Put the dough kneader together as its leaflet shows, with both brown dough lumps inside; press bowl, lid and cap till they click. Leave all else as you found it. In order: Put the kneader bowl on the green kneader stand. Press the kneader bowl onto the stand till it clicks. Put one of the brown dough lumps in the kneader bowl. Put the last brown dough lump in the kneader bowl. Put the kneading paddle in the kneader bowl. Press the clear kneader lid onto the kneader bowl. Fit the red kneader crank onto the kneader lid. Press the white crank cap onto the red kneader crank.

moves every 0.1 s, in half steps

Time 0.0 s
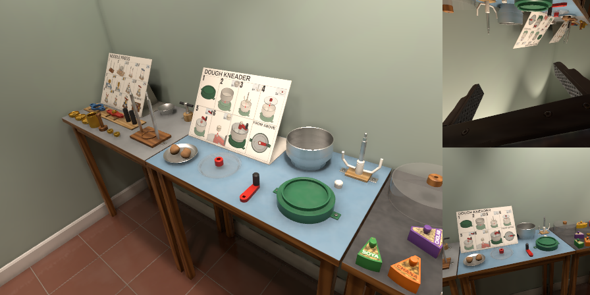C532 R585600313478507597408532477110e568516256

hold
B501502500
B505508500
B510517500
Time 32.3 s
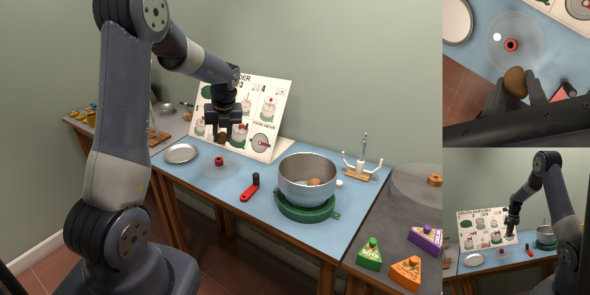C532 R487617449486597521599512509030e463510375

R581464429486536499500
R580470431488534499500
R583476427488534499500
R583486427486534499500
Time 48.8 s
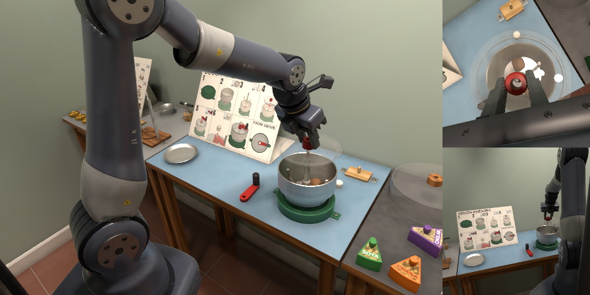C532 R547601407534591523557500418031e467503352

hold
hold
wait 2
R498498502
hold
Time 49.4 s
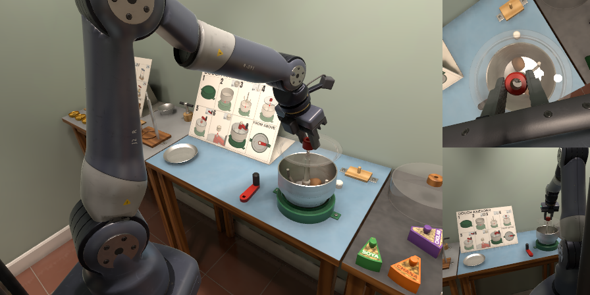C532 R547601407533591524556501417031e467503352

hold
hold
R498506502
R498514502500500498500
R500524502
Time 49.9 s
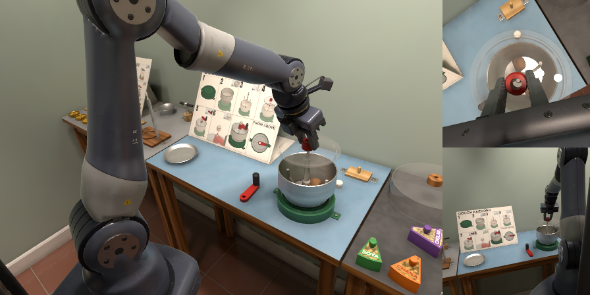C532 R547602408534591524556501417031e467504353

R500530500
R500534500
R500534500
R498536500
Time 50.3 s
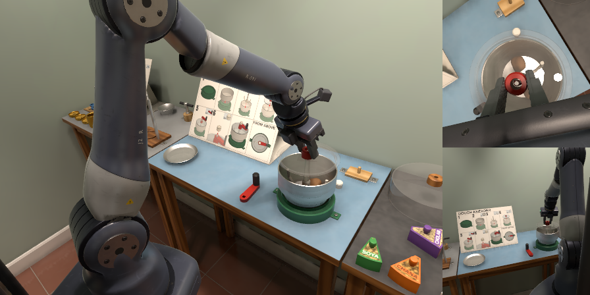C532 R547610408534591524556500417031e471505355

R498534498
R500530498
R500522500
R498520500
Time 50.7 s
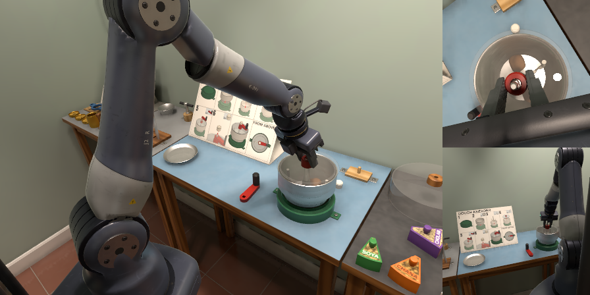C532 R547616408534591524556500417031e474507357

R498518498
R498520498
R498526498
R498526500
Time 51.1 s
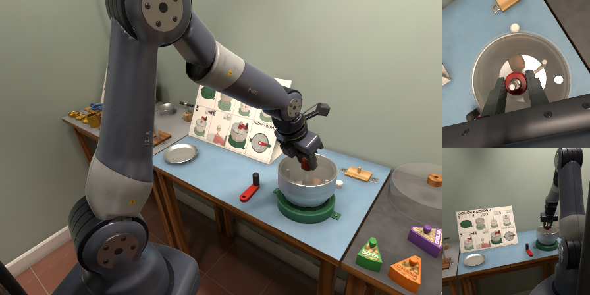C532 R547618408535590524556501417031e475507358

hold
hold
R498512498
R498498496
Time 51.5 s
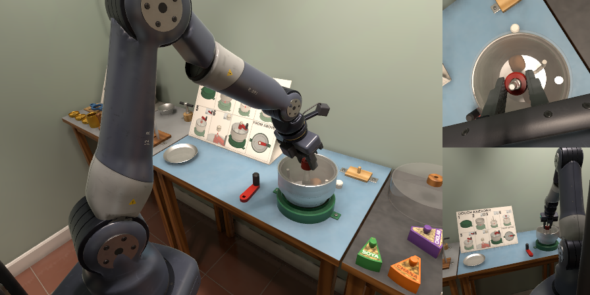C532 R547618408535590524556501417031e474507357

R498496496
R498496496498498502500
hold
hold
R498496496498498502510
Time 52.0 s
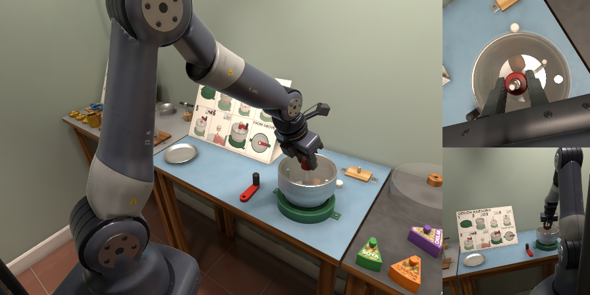C532 R547618408535591524556500417032e474507357

hold
hold
hold
R498490500500500500505
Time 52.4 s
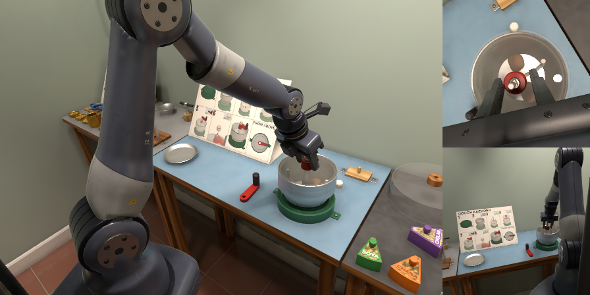C532 R547617407534591523556500417045e474507357

R496476498
R492454496500502500500
R488434493500504500500
R472432504500510500500
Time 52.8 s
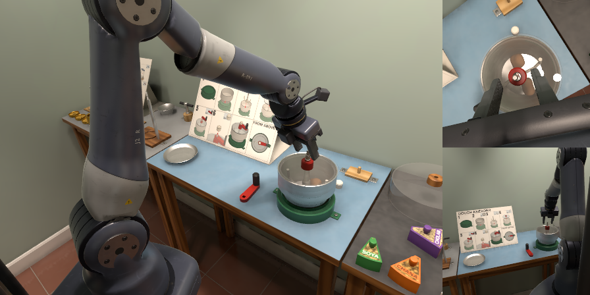C532 R545606407535591523554500416046e468504354

R451454521500518502500
R432484536500522502500
R421512547498522500500
R417532553498522500500
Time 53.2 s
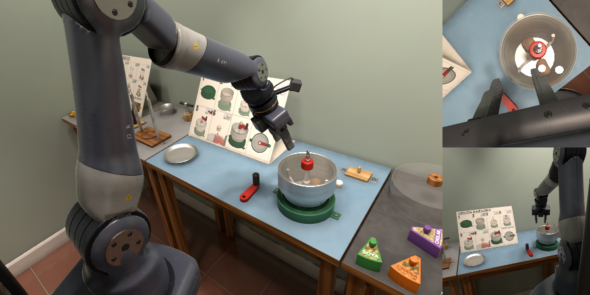C532 R529604415538591516540499409046e460502353

R418544555500520502500
R425554551502520502500
R433566548502522502500
R449578539500522502500
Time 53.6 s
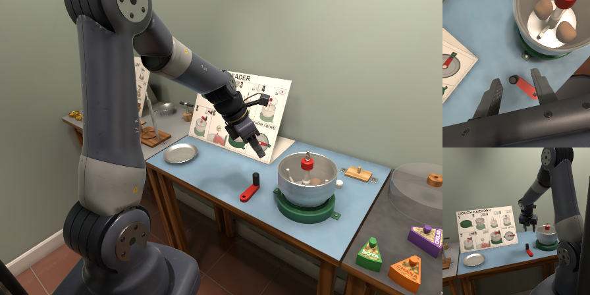C532 R514617426539592510525500403046e459505364

R470584526500520502500
R485576517502518502500
R496554508502512502500
R502530500
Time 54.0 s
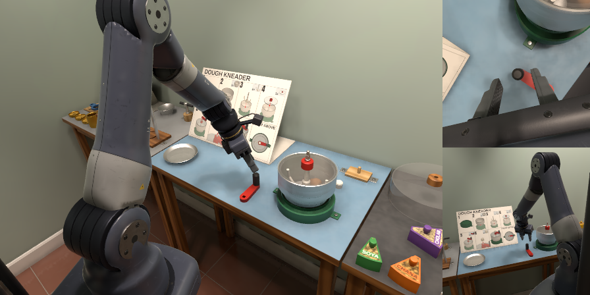C532 R511632430539592505514500401046e463511377

R502512498
hold
hold
R502514498500500500491
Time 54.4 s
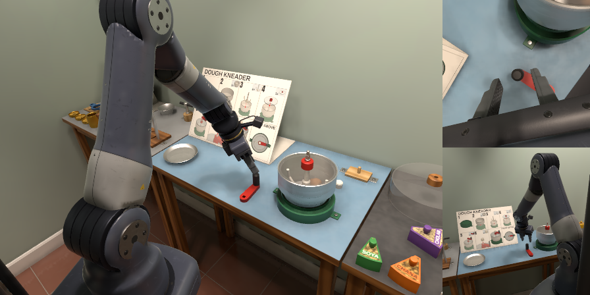C532 R511633429539592506514500401045e464512378

R506532498
R508548499
R510554501
R508550501
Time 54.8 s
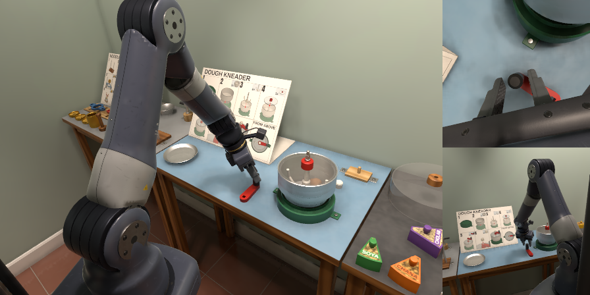C532 R513644430538592505514500401037e468517384

R506538500502500500463
R504520500
R502508498500500500500
hold
hold
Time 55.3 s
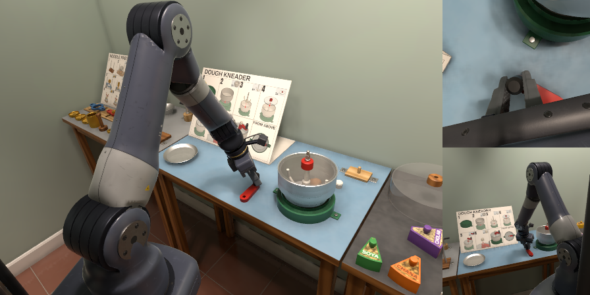C532 R513647430538592506514500401021e470520387

R500488498
R500470498
R502440496500502500500
R504418496
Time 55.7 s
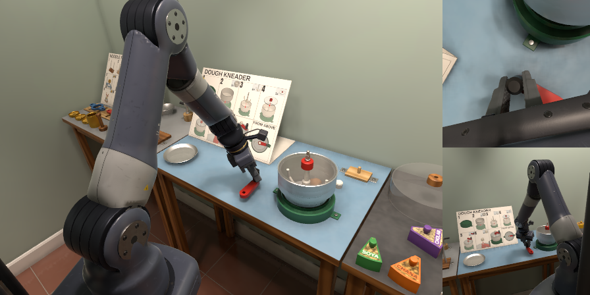C532 R514641430539592506514500401021e468516383

R512404495500504500500
R520402493500504500500
R533404490500504500500
R545406489500504498500
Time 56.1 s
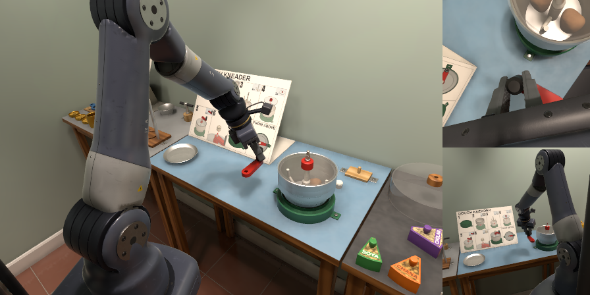C532 R518620429539592505511501401021e463508371

R557416484500506498500
R567426482
R577438481500504500500
R587446479500504500500
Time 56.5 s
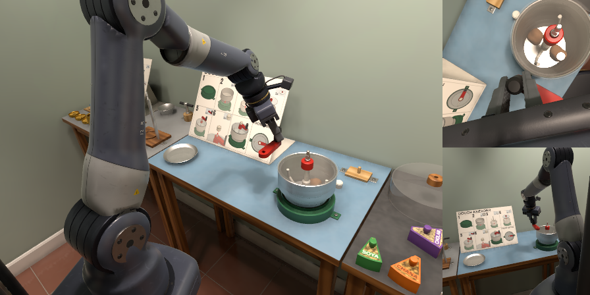C532 R532604425539592504508501400021e465506364

R594456478500504498500
R594464478500504498500
R587476479500504498500
R577486483500504498500
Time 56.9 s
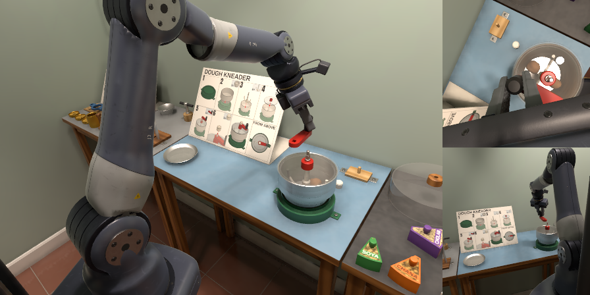C532 R552596421540592503505501400021e472509364

R549504487
R522516493500502500500
R506512496
R500504500
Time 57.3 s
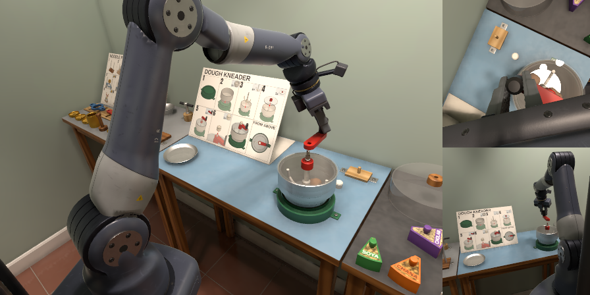C532 R560598419540592502504501400021e477511366

hold
hold
R498504500
R498508502
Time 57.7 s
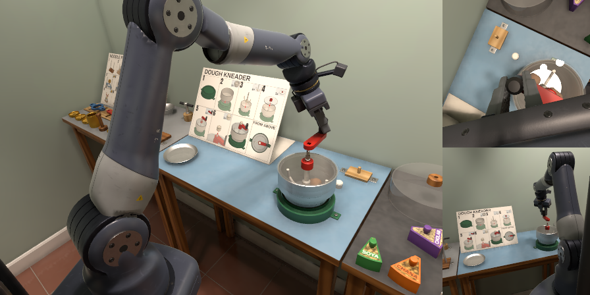C532 R560598419540592502504501400021e477511366

R498510504500498500500
R498510502
R498514500
R498516498
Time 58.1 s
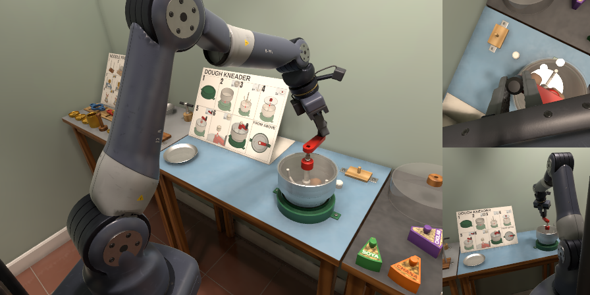C532 R559601420540592503504501400021e478512367

R498514498
R498514500
R500516500
R500516498
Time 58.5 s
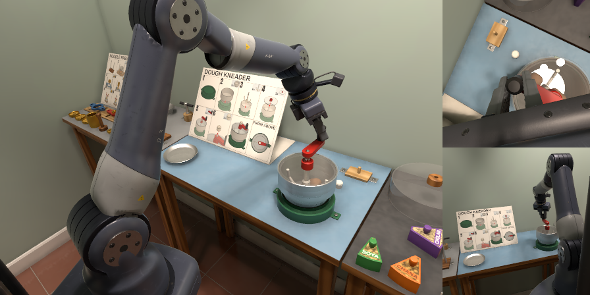C532 R559605420540592503504501400021e479513368

R500514498
R500512498
hold
R498502498
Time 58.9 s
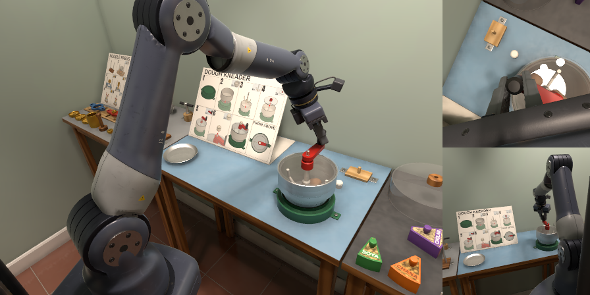C532 R559607420540592502504501400021e480513368

hold
hold
R500500500502500500510
hold
hold
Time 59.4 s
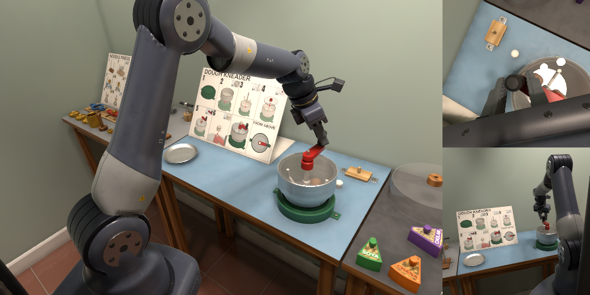C532 R559607420539592503505501400031e480513368

R498500498
R498496498500500498507
R494486498
R488472499
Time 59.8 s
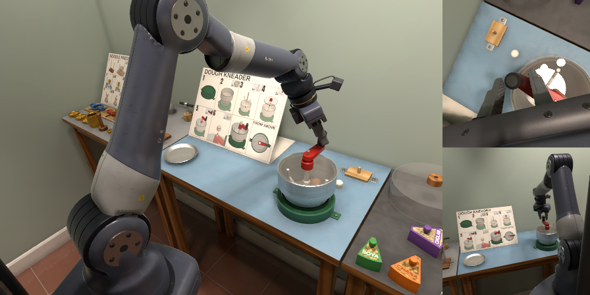C532 R558606420540592503504501400038e479513368

R484462499
R486460497500500502506
R502476498501506510500
R522498497503510518500
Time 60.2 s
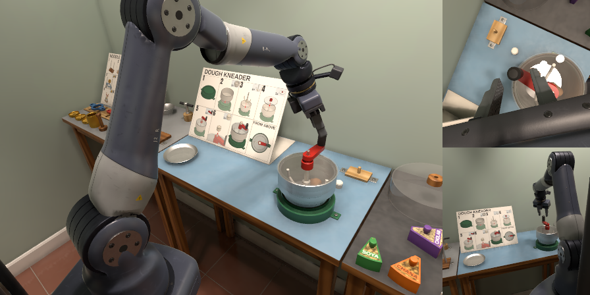C532 R557599420538593503503502400044e476511366

R550522497504514524500
R568536496504518526500
R578544495504518528500
R578548495504518528500
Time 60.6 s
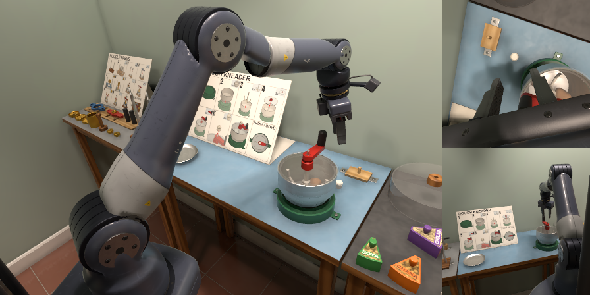C532 R572608419516599502489504401044e493523371

R562556498506518528500
R544566501506520530500
R522572503504520528500
R508582504504518528500
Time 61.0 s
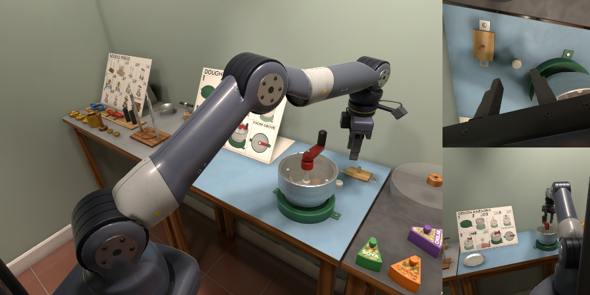C532 R580623420494600504473503404044e510544375

R496582506506516526500
R488578505504516524500
R488560503503512518500
R492540503501508510500
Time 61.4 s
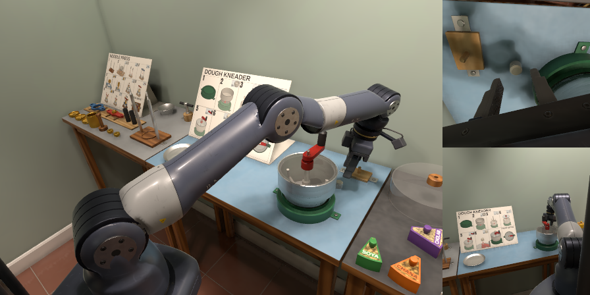C532 R579638421479597508463500407044e518561376

R496516502502504504500
hold
hold
hold
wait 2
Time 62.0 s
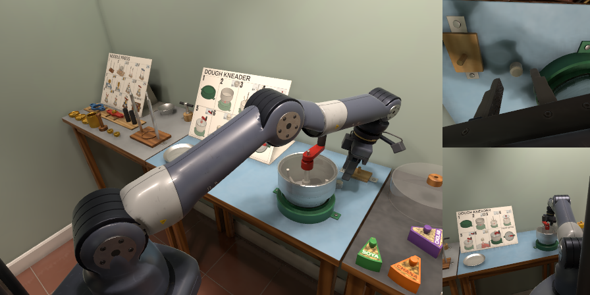C532 R578640421477597509462500407044e519563376

R496496498
hold
hold
hold
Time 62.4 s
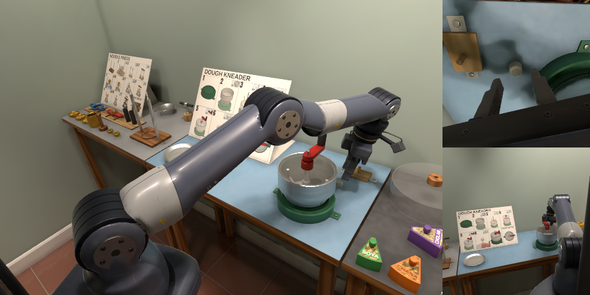C532 R578639421478597509462500407044e519562376

R496510500500500500494
R494522502
R490536503
R490542503
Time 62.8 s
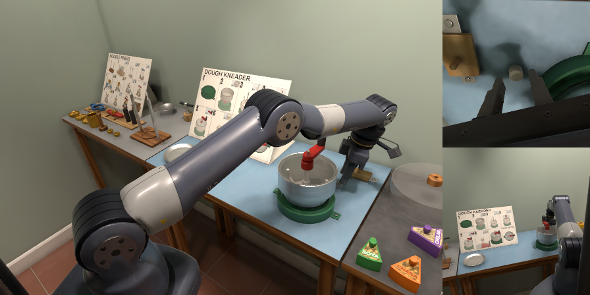C532 R577645421477597509462500407038e519564376

R490540501
R492528501500500500462
R494514500
hold
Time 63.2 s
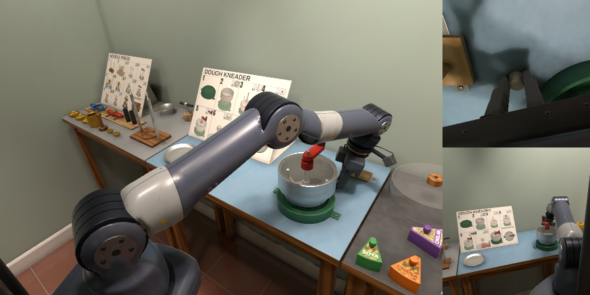C532 R576651422477597509462500407023e519565377

R498500498
hold
hold
R500486500
R498468500500498498500
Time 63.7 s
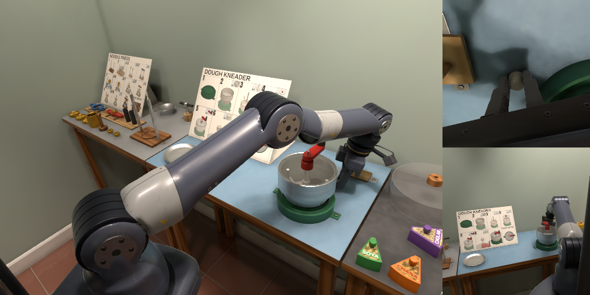C532 R576650422477597509462500407023e519565377

R498438498500488498500
R496418496500478500500
R496404496500472502500
R494398496500470502500
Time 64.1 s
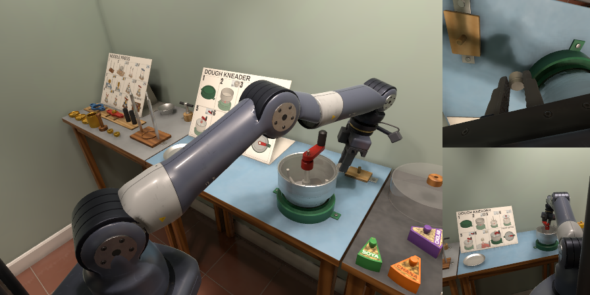C532 R575631421476597505479500402023e517559377

R492394494500468500500
R488394493500466500500
R485394491500466500500
R481398489498466502500
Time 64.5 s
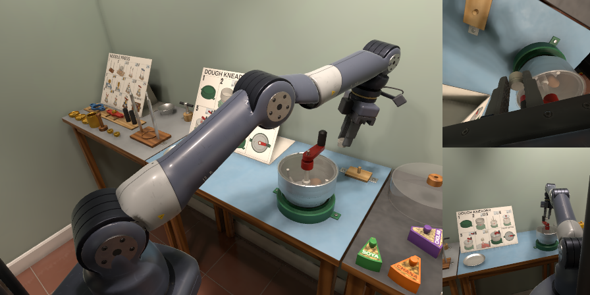C532 R573609420476597499504500400023e514554377

R473406486498466502500
R463418484500466500500
R447440475500470500500
R434466468500472500500
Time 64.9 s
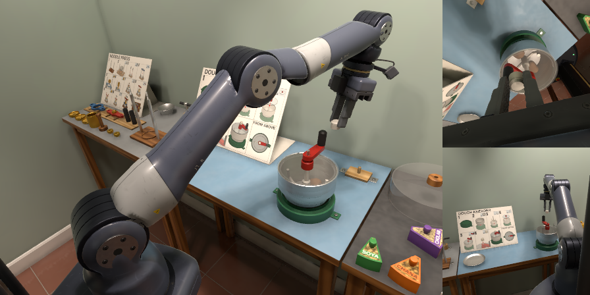C532 R566594417477597494525500403023e508541375

R420484463500472500500
R414494463500470500500
R430518468498468500500
R451544477498468502500
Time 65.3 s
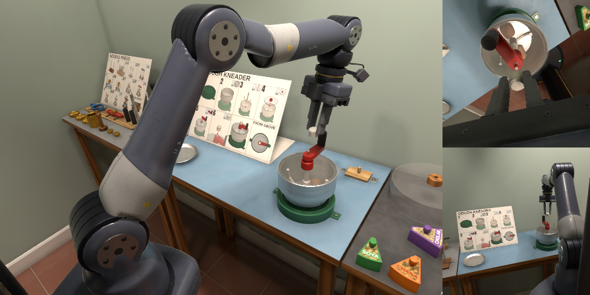C532 R549595409479597488549500413023e493522369

R475548488500478502500
R492536494500488500500
R498520498500494500500
hold
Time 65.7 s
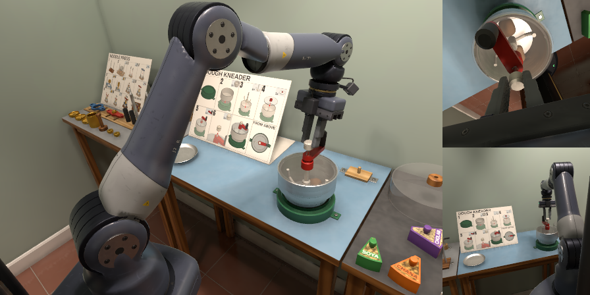C532 R547602408480597486557500418023e491521369

hold
hold
R500504498
R502508500
R502512500
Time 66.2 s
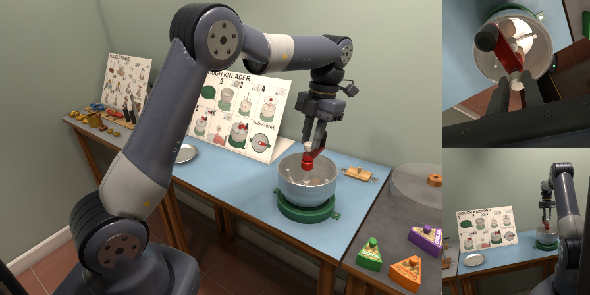C532 R547604408480597486557500418023e492521369

R500512500
R498512498
R500514500500500500500
R500516500
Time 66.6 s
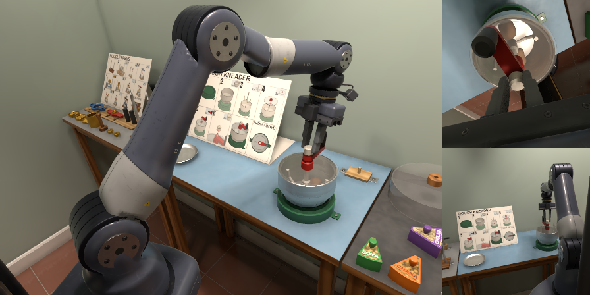C532 R547607408479597486557500418023e493522370

R500514500
R500514500500500500500
R500520500
R500526500
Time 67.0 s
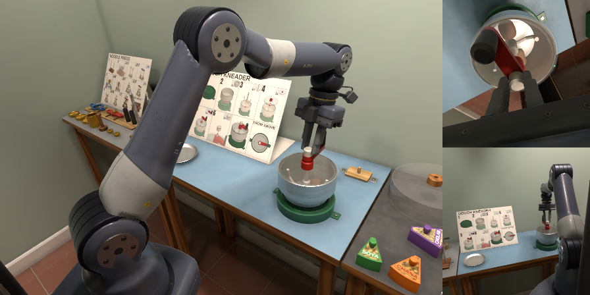C532 R547608408479597485557500418023e493523370

R500530500
R500528500
hold
hold
R500510498
